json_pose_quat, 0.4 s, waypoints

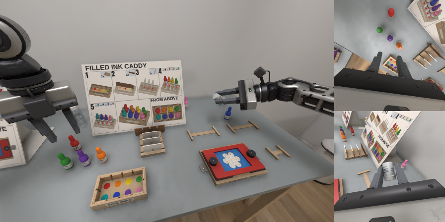R 540 -265 152, 45 82 -34, 87 -31 40, 32. L 369 230 172, 0 0 -100, 52 -86 0, 40. Base. Head -6 35. Camera 127 -9 394, 81 -8 -58, -10 -100 0
{"right": {"position": [0.540, -0.265, 0.152], "rotation": [0.179, -0.599, -0.560, -0.544], "gripper": 0.032}, "left": {"position": [0.369, 0.230, 0.172], "rotation": [0.002, -0.963, -0.269, 0.001], "gripper": 0.040}, "base": [0.000, 0.000, 0.000], "head": [-0.098, 0.619]}

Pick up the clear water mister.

{"right": {"position": [0.590, -0.270, 0.142], "rotation": [-0.103, -0.484, -0.686, -0.533], "gripper": 0.000}}
